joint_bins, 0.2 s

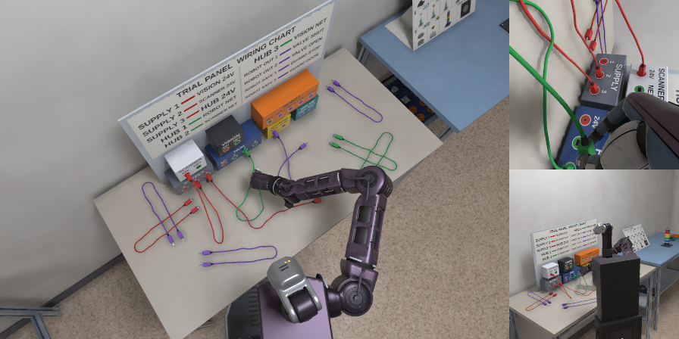R joints 103 25 -128 114 7 -31 41, 520 42 102, 74 3 -67, -5 100 0, 3, tips 13 28 104, 13 49 105, 6 37 53, -9 36 47, -19 35 43. Torso joints 657. Base. Camera 41 86 1322, 38 -3 -92, -9 -100 -1

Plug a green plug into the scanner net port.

137 121 128 125 133 143 124 0 128 128 128 128 128 128 128 128 128 128 128 128 128 128 128 128 128 128 128
